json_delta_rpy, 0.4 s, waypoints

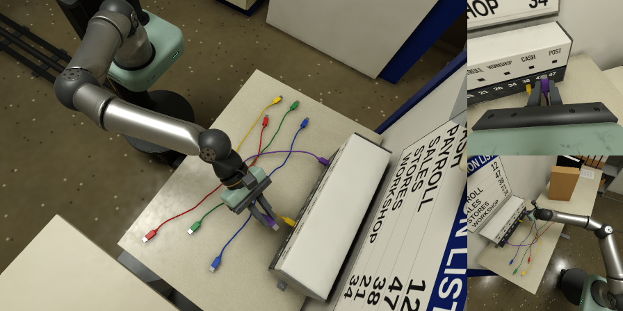R 785 -289 927, 81 -18 -56, -21 -98 0, 15. Base. Camera 758 -434 1569, -19 34 -92, 84 55 3

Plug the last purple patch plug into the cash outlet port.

{"arm": {"position": {"x": 18.0, "y": 16.1, "z": 2.1}, "rotation": {"roll": 0.0, "pitch": 0.1, "yaw": 9.8}, "grip": 0.00}}
